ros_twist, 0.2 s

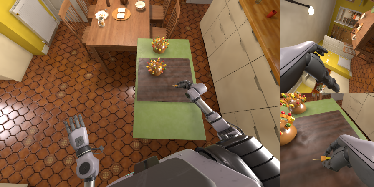R 403 -458 41, 26 54 -80, 58 -75 -32, 2, tips 14 35 124, 22 59 125, 5 44 68, -11 40 60, -27 37 55. L 331 315 261, 68 42 -61, -73 29 -62, 96, tips 15 12 123, 26 -105 124, 5 -106 125, -16 -106 122, -40 -102 103. Base. Camera 209 -19 840, 29 -11 -95, -35 -94 0

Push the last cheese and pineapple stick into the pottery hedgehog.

right_twist: {linear: {x: 0.044, y: 0.036, z: 0.013}, angular: {x: 0.35, y: 0.39, z: -0.46}}
right_gripper: {position: 0.000}
right_thumb: {thumb_x: 0.005, thumb_y: 0.000, thumb_z: -0.002}
right_index: {index_x: 0.000, index_y: 0.000, index_z: 0.000}
right_middle: {middle_x: 0.000, middle_y: 0.000, middle_z: -0.005}
right_ring: {ring_x: 0.000, ring_y: 0.005, ring_z: -0.008}
right_little: {little_x: 0.000, little_y: 0.005, little_z: -0.008}
left_twist: {linear: {x: 0.000, y: 0.000, z: 0.000}, angular: {x: 0.00, y: 0.00, z: 0.00}}
left_gripper: {position: 0.096}
left_thumb: {thumb_x: 0.000, thumb_y: 0.000, thumb_z: 0.000}
left_index: {index_x: 0.000, index_y: 0.000, index_z: 0.000}
left_middle: {middle_x: 0.000, middle_y: 0.000, middle_z: 0.000}
left_ring: {ring_x: 0.000, ring_y: 0.000, ring_z: 0.000}
left_little: {little_x: 0.000, little_y: 0.000, little_z: 0.000}
cmd_vel: {linear: {x: 0.000, y: 0.000}, angular: {z: 0.00}}
